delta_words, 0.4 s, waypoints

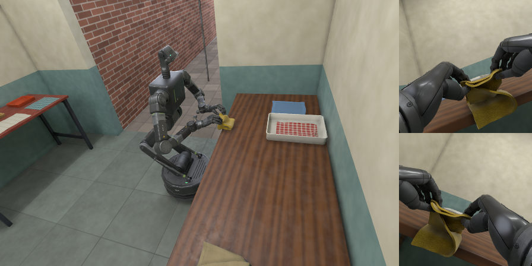R 37 913 1403, 88 46 13, 48 -87 -15, 0, tips 14 43 122, 18 60 126, 4 57 125, -13 50 122, -28 52 109. L 66 912 1492, 63 46 -63, -48 86 15, 0, tips 17 -43 123, 23 -59 126, 4 -57 125, -12 -51 122, -27 -53 109. Base. Camera 986, -8 58 81, 99 13 0

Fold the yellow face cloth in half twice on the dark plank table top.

R left 1 down 2 tipright 1 close 1t505528485i502477491m501490495r500500500l500500500 L left 1 down 3 tipright 1 close 1t503471485i497521491m501508496r500500500l500500500 B500500500
